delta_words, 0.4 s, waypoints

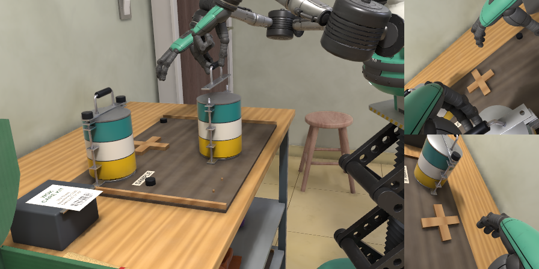R -60 236 1214, 0 100 0, -91 0 -42, 96, tips 15 -26 115, 22 119 115, 4 120 116, -13 121 113, -28 116 93. L 26 169 1035, 16 99 -7, 92 -17 -34, 10, tips 15 -35 124, 24 -59 125, 6 -60 125, -10 -42 56, -22 -41 51. Base. Camera 1241, -2 33 94, 100 5 0

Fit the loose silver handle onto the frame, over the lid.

R right 0t500500500m500500500r500500500l500501499 L right 5 down 15 away 1 tipright 1 close 10t502482494i498509497m499508497r500500500l501501500 B500500500
